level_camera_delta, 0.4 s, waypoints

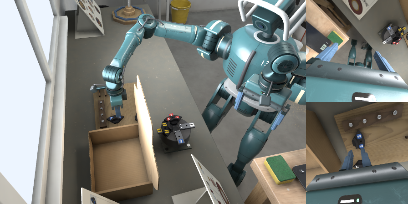R -141 804 730, 1 100 0, -21 0 98, 24. L 322 555 497, 0 100 0, -74 0 68, 110. Base. Camera 878, 1 71 70, 100 -2 0

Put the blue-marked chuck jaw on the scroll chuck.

R485541499500500500500
